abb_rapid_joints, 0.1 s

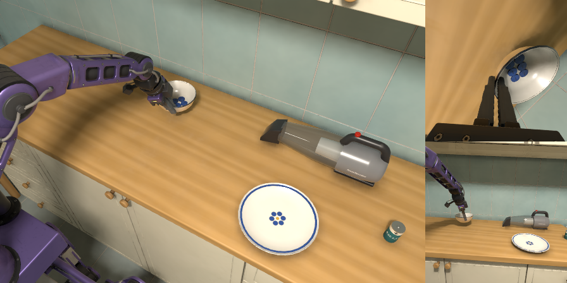R joints -75 36 9 83 -13 38 67, 130 655 84, 10 40 -91, -40 86 33, 5. Torso joints 44. Camera 642 11 864, -32 57 -76, 87 49 0
MoveAbsJ [-75.1,36.4,9.2,82.7,-12.7,37.7,67.2], vmax, fine, tool0;
g_MoveTo 5.1;
Set_torso [43.8];

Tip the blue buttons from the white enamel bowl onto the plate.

MoveAbsJ [-69.2,34.3,11.0,86.2,-10.8,35.9,61.9], vmax, fine, tool0;
g_MoveTo 0.1;
